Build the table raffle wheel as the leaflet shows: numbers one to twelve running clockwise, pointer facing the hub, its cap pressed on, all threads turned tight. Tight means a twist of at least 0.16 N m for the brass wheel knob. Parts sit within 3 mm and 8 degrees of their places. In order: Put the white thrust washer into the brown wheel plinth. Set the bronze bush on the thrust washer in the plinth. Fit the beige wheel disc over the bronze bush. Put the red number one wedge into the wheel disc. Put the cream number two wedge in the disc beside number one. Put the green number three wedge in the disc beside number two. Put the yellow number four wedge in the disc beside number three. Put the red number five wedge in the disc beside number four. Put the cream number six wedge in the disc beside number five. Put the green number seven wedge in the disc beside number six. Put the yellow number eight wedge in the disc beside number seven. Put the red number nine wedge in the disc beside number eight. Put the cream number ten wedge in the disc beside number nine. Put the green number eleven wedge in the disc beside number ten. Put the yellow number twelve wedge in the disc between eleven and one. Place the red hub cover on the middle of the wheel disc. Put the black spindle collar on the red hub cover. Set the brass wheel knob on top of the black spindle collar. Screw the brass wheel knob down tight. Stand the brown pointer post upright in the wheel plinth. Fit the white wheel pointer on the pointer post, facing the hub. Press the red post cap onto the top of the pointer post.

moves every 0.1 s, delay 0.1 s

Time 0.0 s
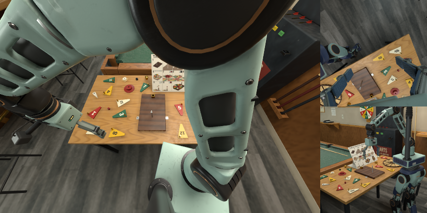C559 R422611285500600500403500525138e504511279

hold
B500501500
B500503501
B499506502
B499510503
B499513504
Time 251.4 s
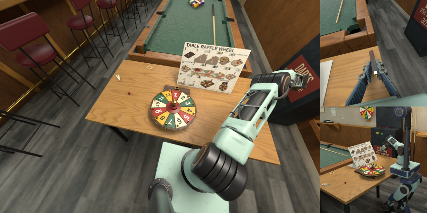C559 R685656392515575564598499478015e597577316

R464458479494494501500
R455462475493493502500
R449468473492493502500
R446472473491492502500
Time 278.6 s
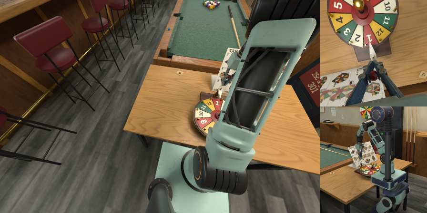C559 R598628367500600500402500521010e548520306

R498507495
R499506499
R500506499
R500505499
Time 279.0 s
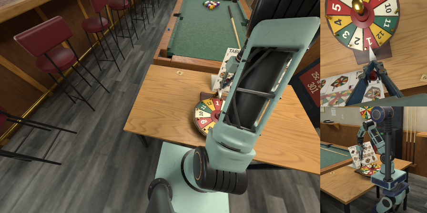C559 R597631364500600500402500521010e548519305

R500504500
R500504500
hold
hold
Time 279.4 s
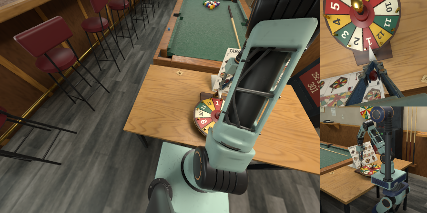C559 R597633364500600500402500521010e548520306

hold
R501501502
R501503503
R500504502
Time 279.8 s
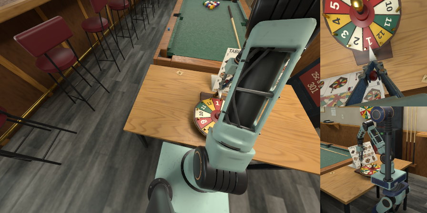C559 R597634365500600500402500521010e548520306

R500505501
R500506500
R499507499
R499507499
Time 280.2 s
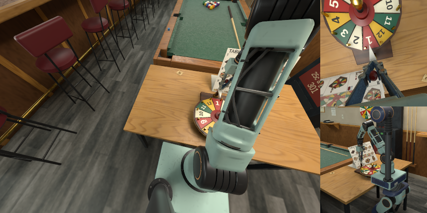C559 R598634365500600501402500521010e549521307

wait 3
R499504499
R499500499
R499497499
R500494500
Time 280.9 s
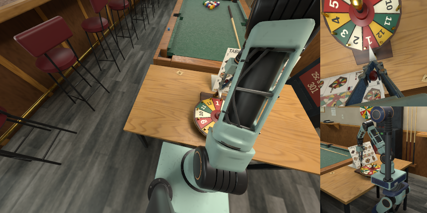C559 R597634365500600500402500521010e549520307

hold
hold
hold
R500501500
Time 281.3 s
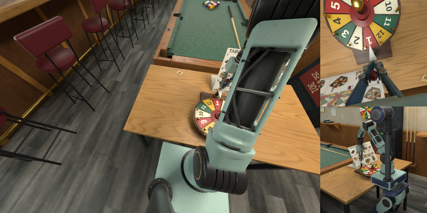C559 R597632365500600500402500521010e548520306

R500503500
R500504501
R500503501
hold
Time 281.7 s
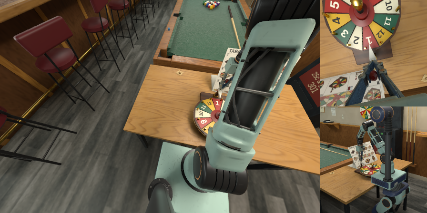C559 R597634365500600500402500521010e549520307

hold
R500500500500500500518
hold
hold
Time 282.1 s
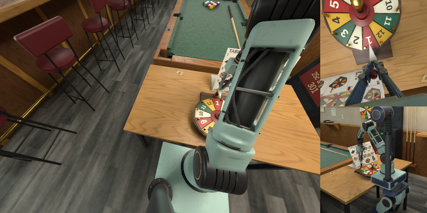C559 R597634365500600500402500521018e549521307

hold
hold
hold
R500487500500500500528
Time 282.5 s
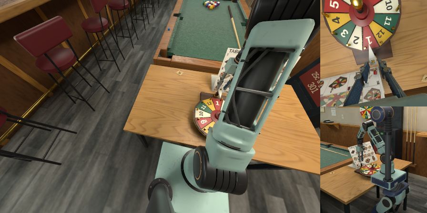C559 R597634365500600500402500521032e549521307

R500473500
R500465500
R500465500
R500472500
